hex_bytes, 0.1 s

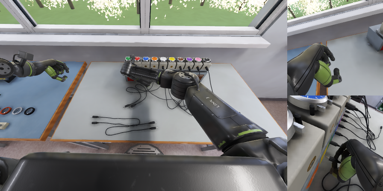R 16 527 473, -3 95 32, 100 4 -3, 1, tips 17 34 106, 19 56 107, 7 45 63, -10 43 56, -22 42 51. L -405 367 380, 41 90 13, 16 7 -98, 13, tips 17 -27 106, 17 -67 108, 7 -44 75, -10 -40 66, -21 -39 59. Base. Head 1 56. Camera 559, 0 83 56, 100 0 0

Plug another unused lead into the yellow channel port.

81D804808800800800FFF800800800800800800800800800800800800800800800800800800800800800DC3800800800800800800800800800800800800800800800800800800800800
